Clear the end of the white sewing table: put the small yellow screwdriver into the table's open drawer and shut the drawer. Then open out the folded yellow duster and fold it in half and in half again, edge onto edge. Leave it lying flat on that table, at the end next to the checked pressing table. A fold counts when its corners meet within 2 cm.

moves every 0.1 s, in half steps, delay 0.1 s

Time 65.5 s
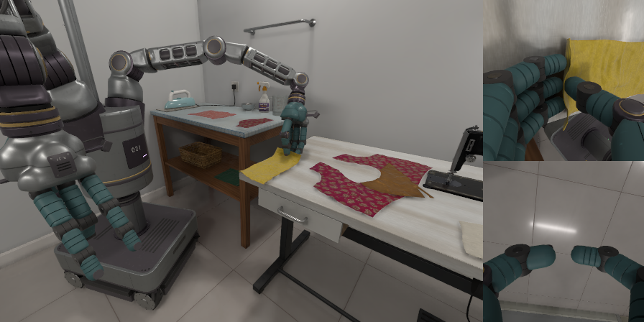C523 R406583347500600499585500448020t500474708i537664706m500523711r463664706e358406394 L555592493481586452441451436011t500521731i537483734m500482734r463483734e468478555

L504490507501500498500t500504500i500495500m500496500r500495500
L513490517503500495500t500508500i500491500m500492500r500491500
L517490525505500495500t500509500
L517492527505500495500
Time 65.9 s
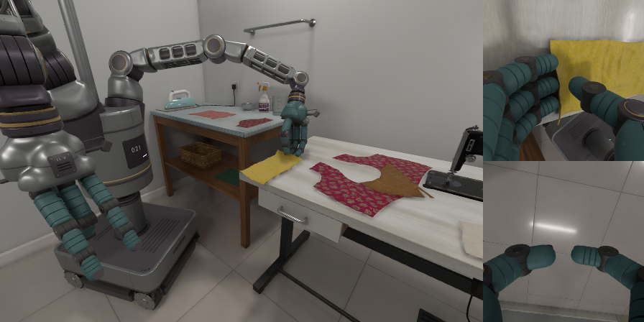C523 R406583347500600499585500448020t500474708i537664706m500523711r463664706e358406394 L557591495483587453440453435022t500526732i537476734m500476734r463476734e468477556

L517492525505500497500t500503500
L516490523505500495500t500503500i500497500m500497500r500498500
L515482517506500492500t500508500i500492500m500492500r500492500
L507472511510500489500t500512500i500488500m500488500r500488500
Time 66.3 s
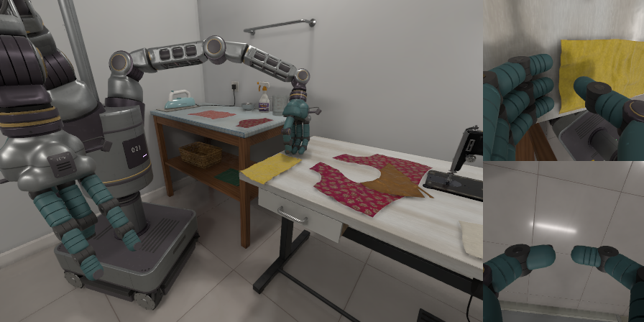C523 R406583347500600499585500448020t500474708i537664706m500523711r463664706e358406394 L561590500486589456438458434032t500531732i537471734m500471734r463471735e468476556

L496454501517500485500
L488440493524500479500
L478436477524500479500
L467448467518500483500
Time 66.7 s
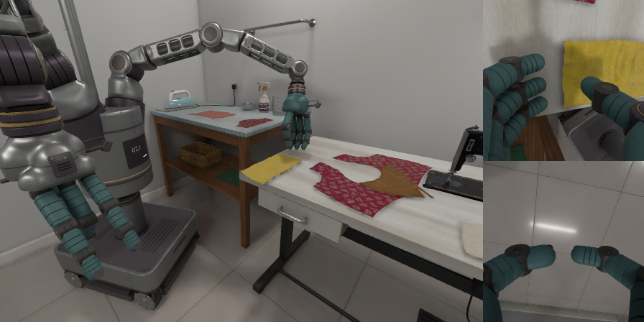C523 R406583347500600500585500448020t500474708i537664706m500523711r463664706e358406394 L561582500496594467434473430053t500542732i537460734m500461735r463460735e462453551

L458464459513500488500e465426461
L453474454512500491500e467440461
L450476451511500493500
L450474449509500494500
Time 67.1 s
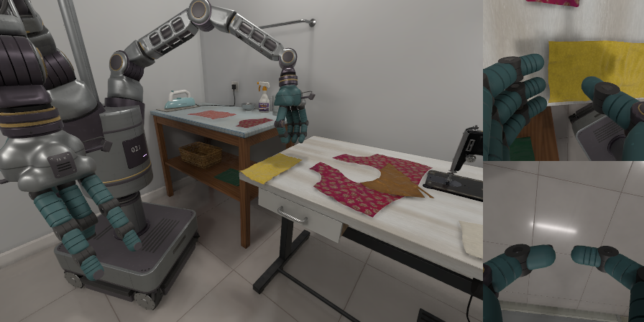C523 R406583347500600500585500448020t500474708i537664706m500523711r463664706e358406394 L552575490506597477433487427054t500543732i537460734m500460735r463460735e453437544

L452474448509502494500
L450476449509502496500
L450476449509500496500
L452476450509500494500
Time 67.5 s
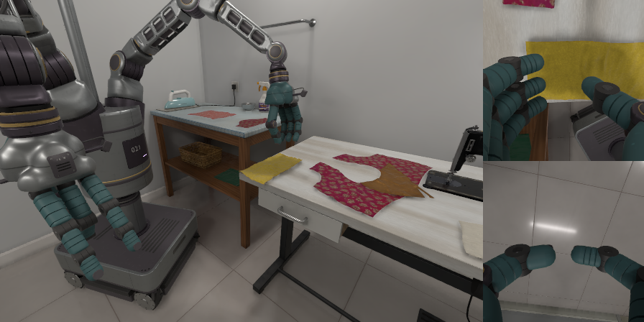C523 R406583347500600500585500448020t500474708i537664706m500523711r463664706e358406394 L543571481510598482432493427054t500543732i537460734m500460735r463460735e445427535

L458478459507502494500
L467482469505502497500
L481490484504500499500
hold
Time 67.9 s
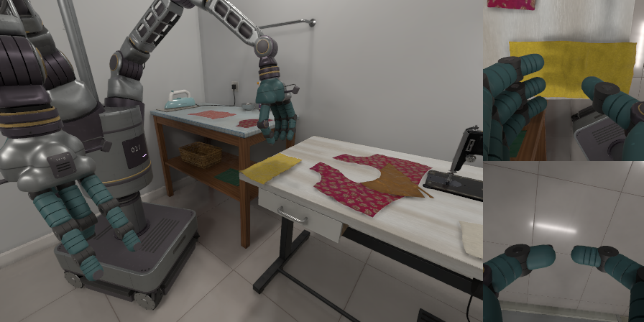C523 R406583347500600500585500448020t500474708i537664706m500523711r463664706e358406394 L536568472514598486432500427054t500543732i537460734m500460735r463460735e439422528

hold
hold
L485504489503500497500t500502500i500498500m500498500r500498500
L471512474510500491500
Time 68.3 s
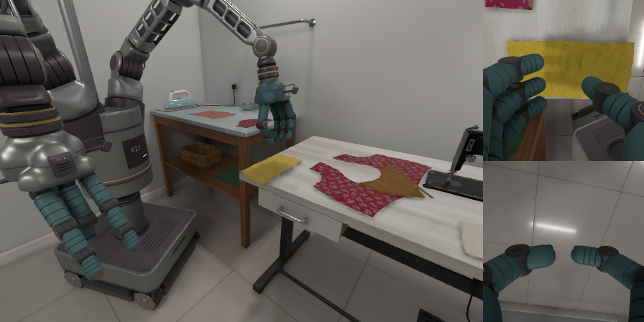C523 R406583347500600499585500448020t500474708i537664706m500523711r463664706e358406394 L536568472514598487432500426054t500543732i537460734m500460735r463460735e438422527

L451524453518500483500
L440528443524500479500e441498389
R499496502 L432532437525500477500e436506386
L435534440527500477500e429518376
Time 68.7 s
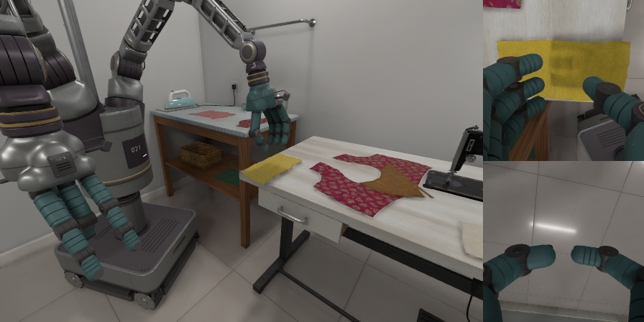C523 R406583347500600500585500448020t500474708i537664706m500523711r463664706e358406394 L526573463525597499433516427058t500544732i537458734m500458735r463458735e427420508

L433536439527500477500e412532358
L434534436525500477500e397546347
L432534437525500475500e383562344
L433534439526502475500e377578352
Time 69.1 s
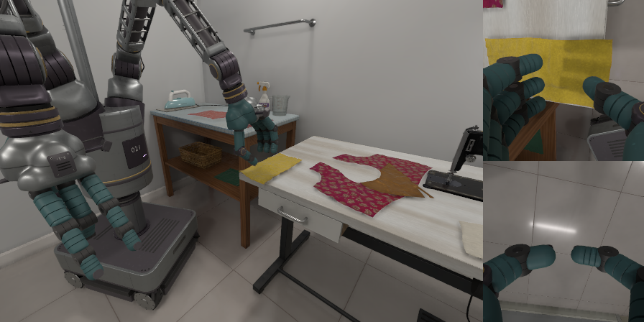C523 R406583347500600499585500448020t500474708i537664706m500523711r463664706e358406394 L514581451539591515437538432058t500544732i537458734m500458735r463458735e408427481

L441540447528502474500e382596363
L454546458526500475500
L470554473526500475500
L482562486526500475500
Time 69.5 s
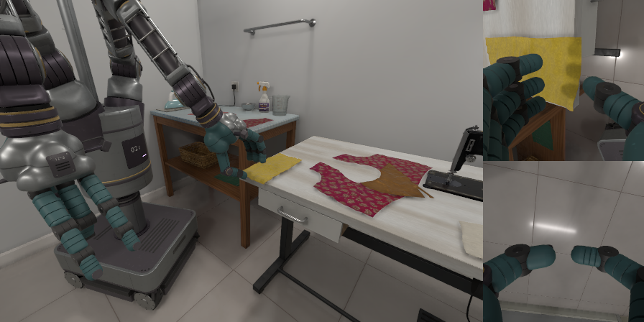C523 R406583347500600499585500448020t500474708i537664706m500523711r463664706e358405394 L504589441553579531446560441058t500544732i537458734m500458735r463458735e387447457

R500496502 L493558498523502478500
L501546506518502481500
L512528515509502487500
R499496504 L516514523504502493500
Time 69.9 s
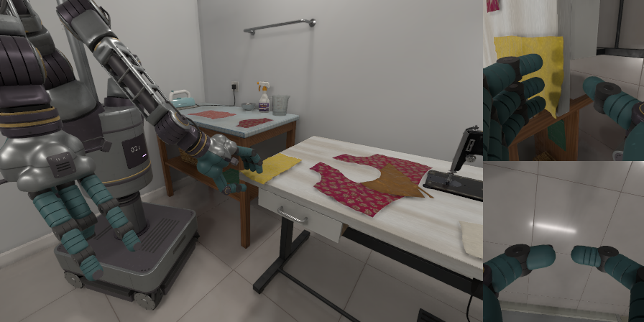C523 R406583347500600499585500448020t500474708i537664706m500523711r463664706e358405394 L504600441563565542455575452058t500545732i537458734m500458735r463458735e378468447

L523502527
L519500526
L513498519
L504496509
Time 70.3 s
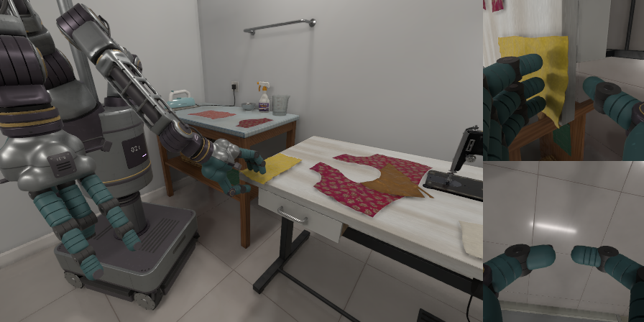C523 R406583347500600499585500448020t500474708i537664706m500523711r463664706e358405394 L508602446565563542456576453058t500545732i537458734m500458735r463458735e379469447

hold
hold
R499496502 L503490503t500501500i500499500m500499500r500499500
L506482507t500498500i500502500m500502500r500502500
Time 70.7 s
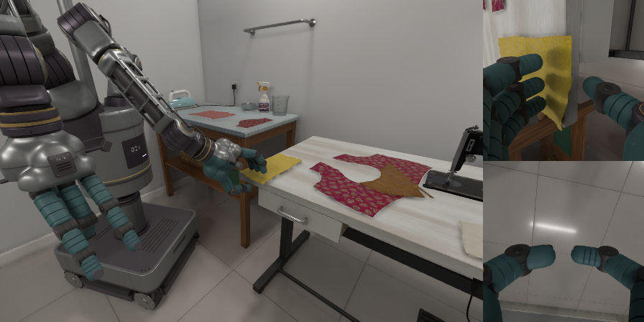C523 R406583347500600500585500448020t500474708i537664706m500523711r463664706e358405394 L509601446565563542456576453058t500545732i537458734m500458735r463458735e379469447

L503482505t500497500i500501500
L499486502t500498500i500502500r500503500
L496490499t500499500r500501500
L498490499t500496499i500503499m500502499r500503499
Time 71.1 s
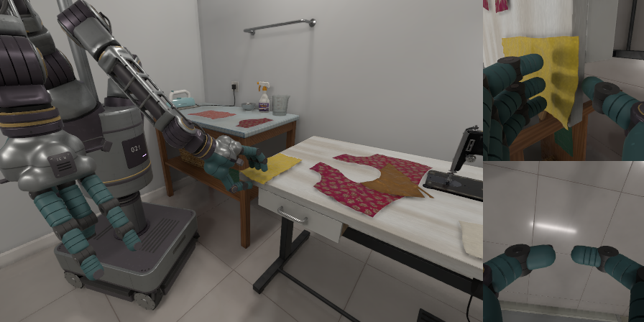C523 R406583347500600500585500448020t500474708i537664706m500523711r463664706e358405394 L509599447565563542456576453054t500543732i537460734m500460734r463461735e379467447

L498492499t500495500i500504500m500505500r500505500
L496492499i500504500r500505500
L496494499t500496500i500504500r500504500
L496494499t500496500i500504500m500504500r500505500
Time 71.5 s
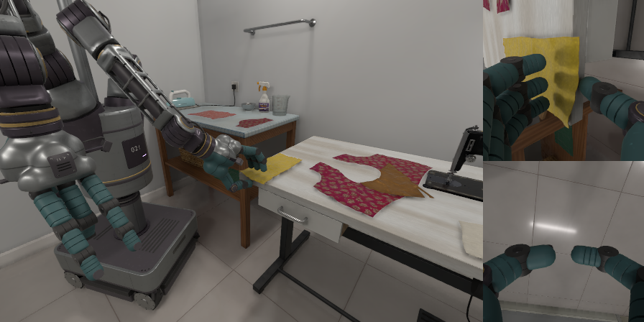C523 R406583347500600500585500448020t500474708i537664706m500523711r463664706e358405394 L509598446565563542456576453045t500538732i537464734m500465734r463465735e379466447

L496494499t500496500i500504500m500505500r500505500
L496494499t500496500i500504500r500505500
L496494499t500496500i500504500m500505500r500505500
L496494499t500496500i500504500m500505500r500505500
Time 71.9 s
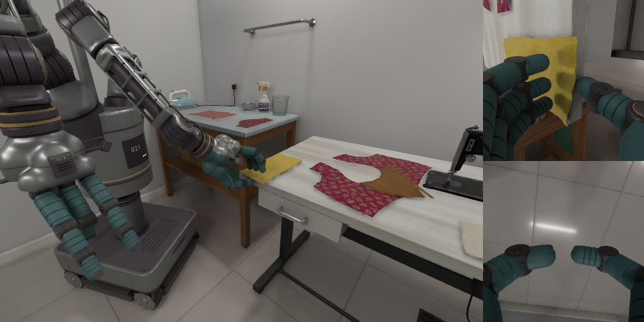C523 R406583347500600499585500448020t500474708i537664706m500523711r463664706e358405394 L508598445565563542456576453034t500533731i537469734m500471734r463472735e378466447

L496494499t500496500i500504500m500505500r500505500
L496496499t500496500i500506500m500505500r500505500
L496496499t500496500i500504500m500505500r500504500
L496496499t500496500i500504500m500505500r500505500
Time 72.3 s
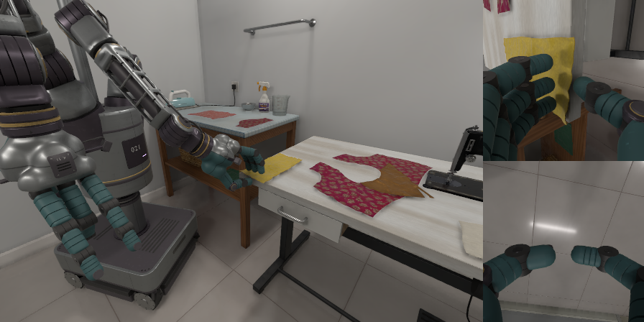C523 R406583347500600499585500448020t500474708i537664706m500523711r463664706e358405394 L507598445565563542456576453024t500529731i537475734m500476734r463477735e378466447

Lt500496500i500504500m500505500r500505500
L498496499t500496500m500505500r500505500
L498496499t500496500i500504500m500505500r500505500
L496496499t500496500i500504500m500505500r500505500
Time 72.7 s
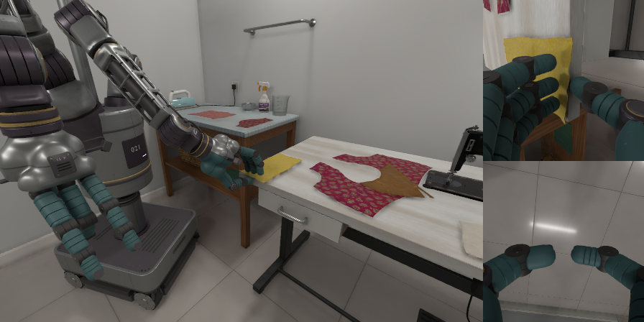C523 R406583347500600499585500448020t500474708i537664706m500523711r463664706e358405394 L507597444565563542456576453014t500524731i537479734m500482734r463483735e378466447

Lt500496500i500504500m500505500r500505500
L496498501t500496500i500504500m500505500r500505500
Lt500496500i500504500m500505500r500505500
L500494502t500496500i500504500m500505500r500505500
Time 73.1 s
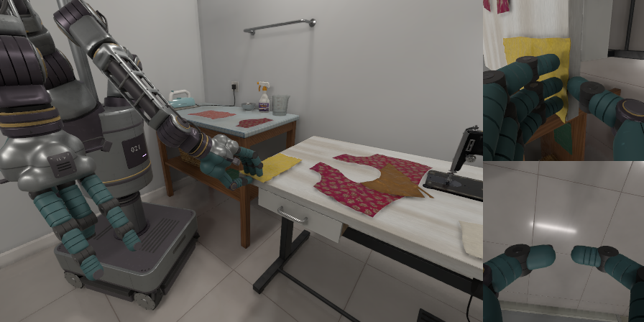C523 R406583347500600499585500448020t500474708i537664706m500523711r463664706e358405394 L506598444565563542456576453003t500519731i537484734m500488735r463489735e377466447

L507476511493500506500t500496500i500504500m500505500r500505500
L516458521487500512500t500496501i500504501m500505500r500505500
L527434534480500520500t500495500i500504501m500505500r500503500e553396552
L533422541475500525500t500498499i500505500m500505499e564382570
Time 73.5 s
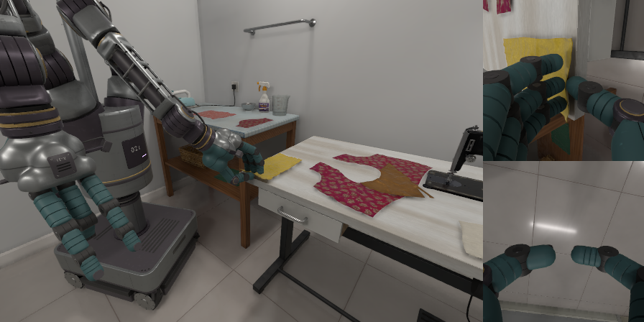C523 R406583347500600500585500448020t500474708i537664706m500523711r463664706e358406394 L509591446561571537451570447000t500519733i537488735m500491736r463495735e382454452

L539422548472500528500i500506500m500503499e580382587
L541432545470500528500t500495498i500501499m500505498r500501499e594392600
L541450547470498528500t500490497i500502499m500506498r500503499e610406616
L541460547472498528500t500486495i500503498m500508497r500505498
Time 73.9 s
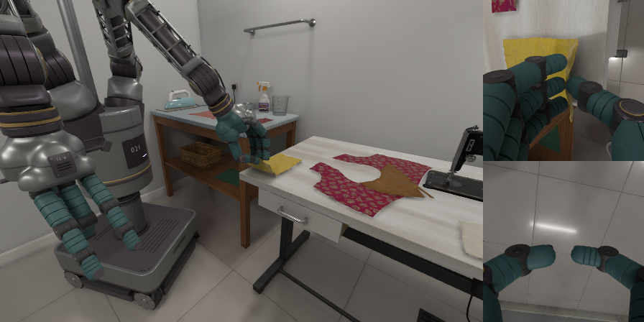C523 R406583347500600500585500448020t500474708i537664706m500523711r463664706e358406394 L517579454546586521440548436000t500518733i537492734m500491736r463496734e398431472

L541466547472500528500t500486494m500509496
L543466547470500528500e621456649
L544466549468500529500e610472645
L542468549468500529500t500488495e601490635
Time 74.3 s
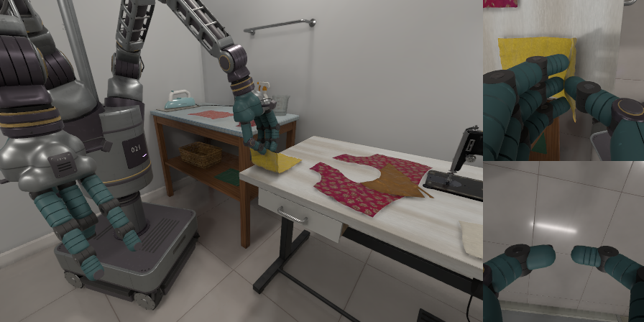C523 R406583347500600500585500448020t500474708i537664706m500523711r463664706e358406394 L525573463529596504433523429000t500516732i537495733m500489736r463500733e420420499

L544470549470500528500e593506629
L544476551470500526500e592522623
L549492553472500526500
L555510560471500524500
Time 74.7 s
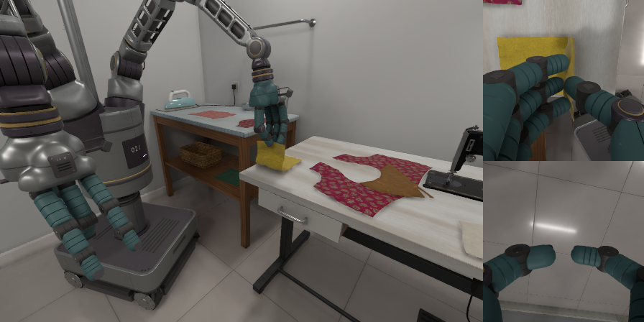C523 R406583347500600499585500448020t500474708i537664706m500523711r463664706e358406394 L533569472511598485432497427000t500515732i537495733m500489736r463500733e437422523

L558528566474500521500
L561538569476500519500
L555540562478500518500
L547540556479500516500
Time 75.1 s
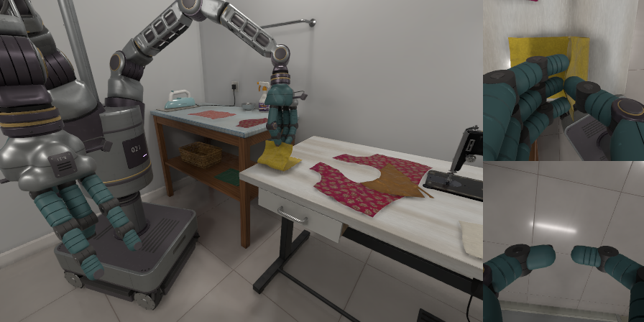C523 R406583347500600499585500448020t500474708i537664706m500523711r463664706e358406394 L545576484497596471433476429000t500515732i537495733m500489736r463500733e453439540

L536536542483500513500
L527532532486498508500
L521530524487498507500
L518532522489500507500
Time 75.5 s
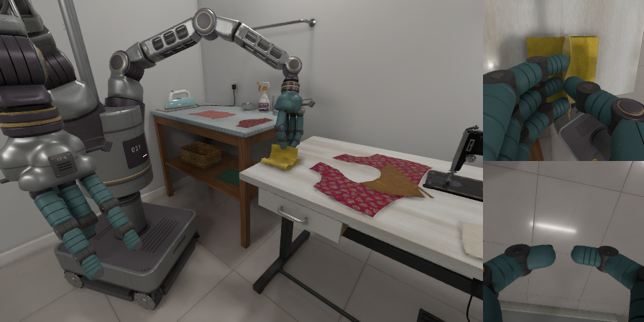C523 R406583347500600499585500448020t500474708i537664706m500523711r463664706e358406394 L551583491489592461436464432000t500515732i537495733m500489736r463500733e462455548

L518534522489500507500
L516534521489498507500
L514532521489498507500
L513526517491500506500
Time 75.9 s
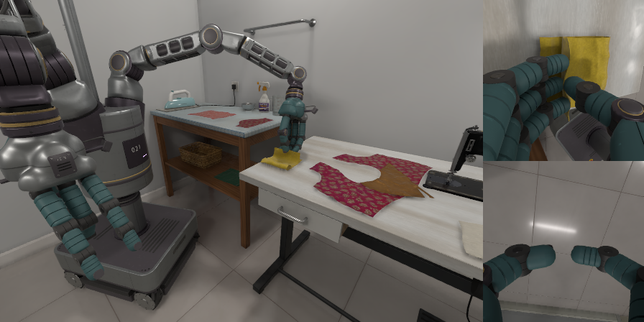C523 R406583347500600499585500448020t500474708i537664706m500523711r463664706e358406394 L554590495483588455439455435000t500515732i537495733m500489736r463500733e467470552

L509516512495500503500
hold
hold
hold
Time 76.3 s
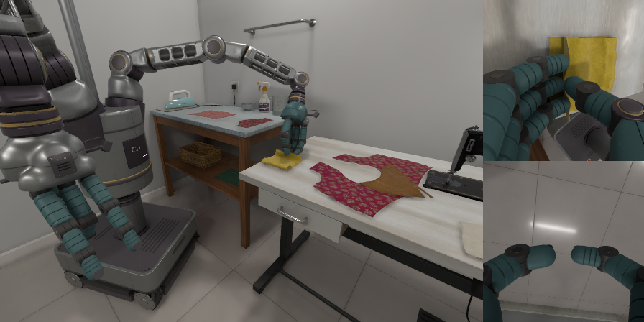C523 R406583347500600499585500448020t500474708i537664706m500523711r463664706e358406394 L556592496481586453439452436000t500515732i537495733m500489736r463500733e468477553

hold
L497496503
Lt500494497i500496501m500506497r500495501
L496494501t500502499i500489501m500497498r500486502
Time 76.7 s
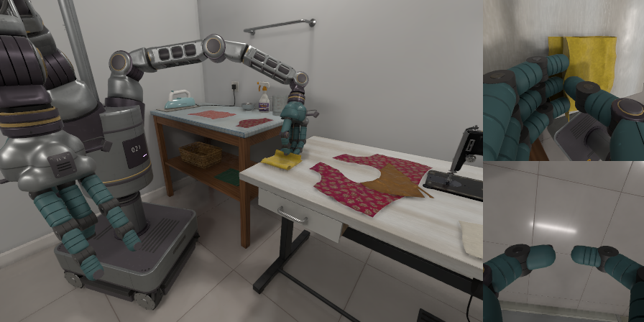C523 R406583347500600500585500448020t500474708i537664706m500523711r463664706e358406394 L555592496482587453439453436000t500515732i537495733m500488736r463499733e468476553

L496494499t500508500i500485501m500492498r500481502
L493494498t500509501i500488501m500491499r500484501
L494494500t500503501i500498501m500497500r500496500
L502492510501500498500t500504500i500496500m500496500r500495500
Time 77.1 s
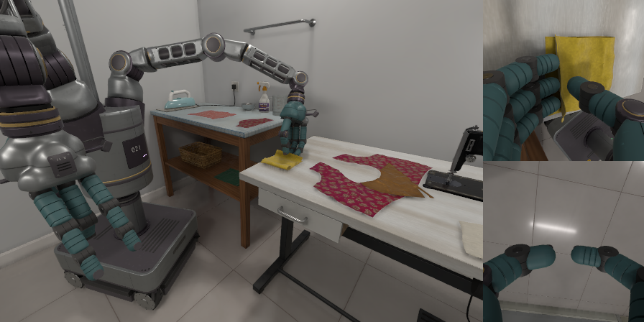C523 R406583347500600499585500448020t500474708i537664706m500523711r463664706e358406394 L555592495482587453439453436013t500522732i537481734m500481735r463481735e468475553

L513492519503500497500t500509500i500492500m500492500r500491500
L519490524503500495500i500491500
L519492524503500497500m500494500
L519492524503498495500
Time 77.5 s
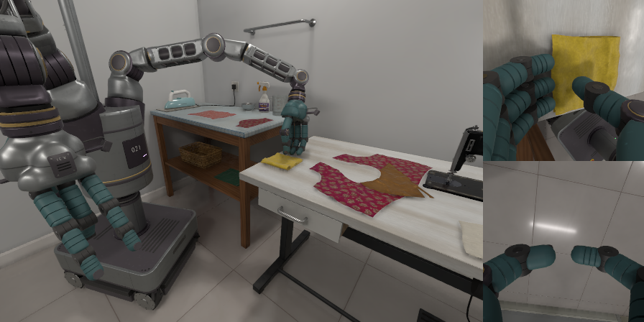C523 R406583347500600499585500448020t500474708i537664706m500523711r463664706e358406394 L559591499484588456438456435028t500530732i537473734m500473735r463473735e468476553

L516490521505498495500t500502500i500498500m500498500r500498500
L513480517508500492500t500507500i500493500m500493500r500493500
L506466509512500489500t500512500i500488500m500488500r500488500
L498450500518500483500
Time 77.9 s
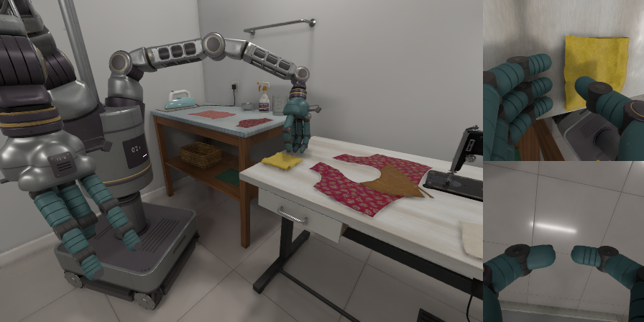C523 R406583347500600499585500448020t500474708i537664706m500523711r463664706e358406394 L562588502489591460436462433041t500536732i537466735m500466735r463466735e467471553

L490440494524504479500t500501500i500499500m500499500r500499500
R498496500 L484446486524512479500t500498500
L483466482519520485500
L482486478516528492500
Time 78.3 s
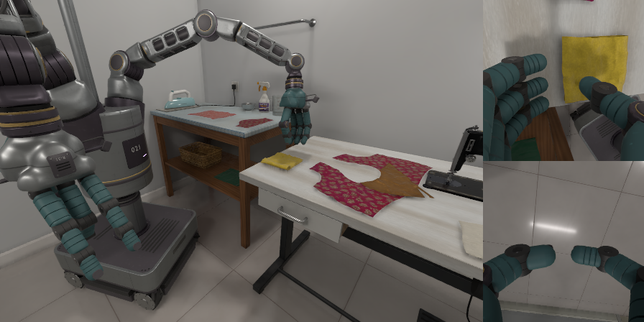C523 R406583347500600500585500448020t500474708i537664706m500523711r463664706e358406394 L560579500499596473428481434045t500538732i537465734m500465734r463465735e460450546

L481494476515534496500
L479496476514536497500
L479496474512534497500
L478496477511534495500
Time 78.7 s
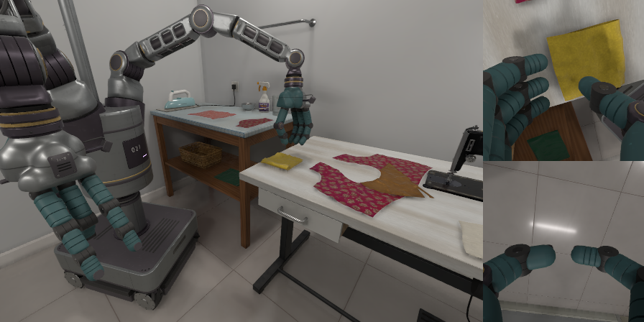C523 R406583347500600499585500448020t500474708i537664706m500523711r463664706e358406394 L557579496497598483413489452045t500538732i537465734m500465734r463465735e458450539

R499496502 L477496475511534495500
L479496476513534495500
L479496474514534497500
L477498475514534497500
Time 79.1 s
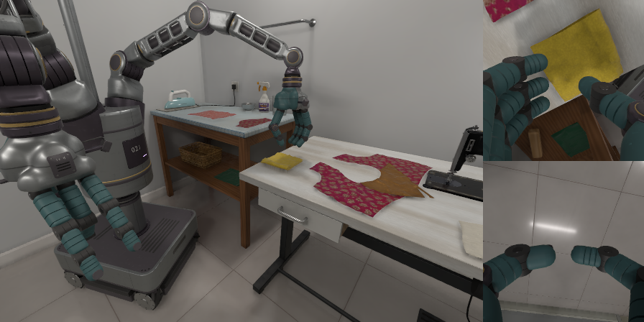C523 R406583347500600499585500448020t500474708i537664706m500523711r463664706e358406394 L552579490498600492404496474045t500538732i537465734m500465734r463465735e456448532

L479496476511534495500
L480496480509528496500
L486494485508522498500
L492496494504512499500
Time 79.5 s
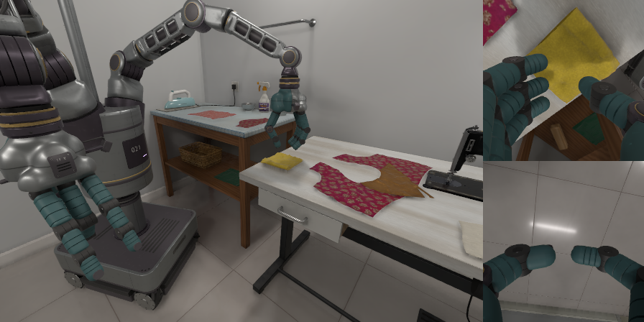C523 R406583347500600499585500448020t500474708i537664706m500523711r463664706e358406394 L549579486500600499400500494044t500538732i537465734m500465734r463465735e454446526

hold
L497498505
hold
L499498502500502500500
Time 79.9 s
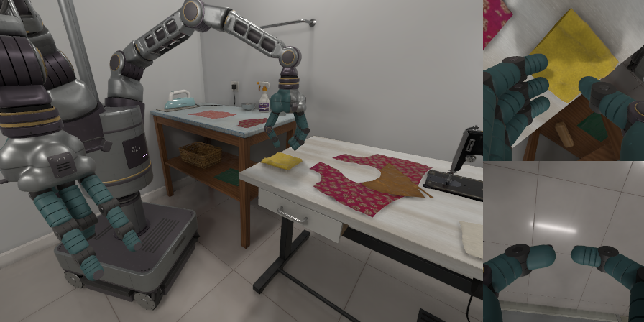C523 R406583347500600499585500448020t500474708i537664706m500523711r463664706e358406394 L549579485500600500400500496044t500538732i537465734m500465734r463465735e453446526

L498502500500516500500
L497508497500532500500
L497512495500544500500
L496514493500550500500
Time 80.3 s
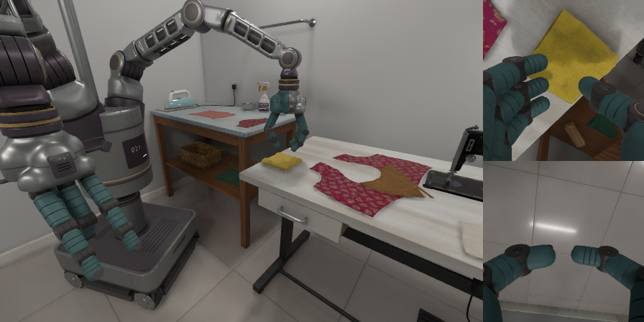C523 R406583347500600499585500448020t500474708i537664706m500523711r463664706e358406394 L548581485500600500401500516044t500538732i537465734m500465734r463465735e454448527

L497514495500554500500
L495514495500554500500
L497514497500552500500
L497516495500550498500
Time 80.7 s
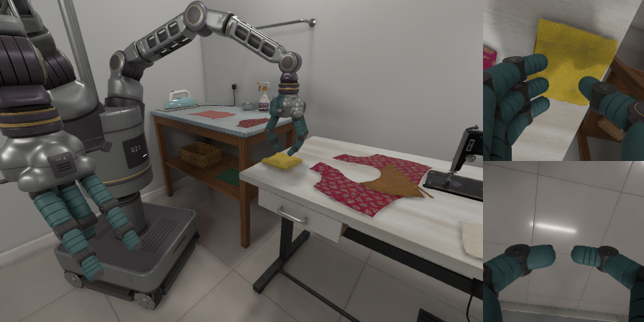C523 R406583347500600500585500448020t500474708i537664706m500523711r463664706e358406394 L548584483499600500415499552044t500538732i537465734m500465734r463465735e456451528

L497520495498536499500
L498524499500522500500
L498526500500510500500
L498526500
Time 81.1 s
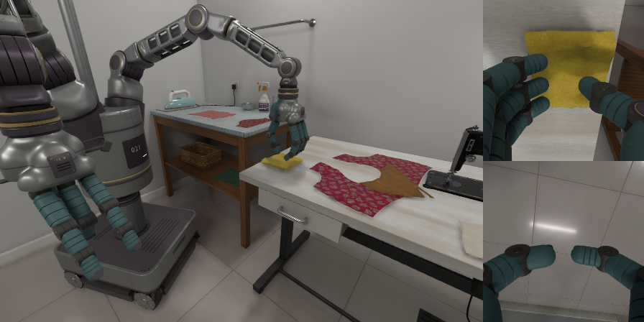C523 R406583347500600499585500448020t500474708i537664706m500523711r463664706e358406394 L548590482499600500427499568044t500538732i537465734m500465734r463465735e458454528

L499516502
hold
L499494502
hold
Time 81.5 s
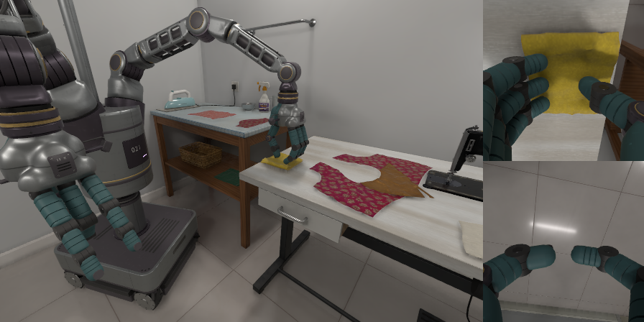C523 R406583347500600499585500448020t500474708i537664706m500523711r463664706e358406394 L548592482500600500427500568044t500538732i537465734m500465734r463465735e458455528

hold
hold
L499500502
L499502502
L499506502
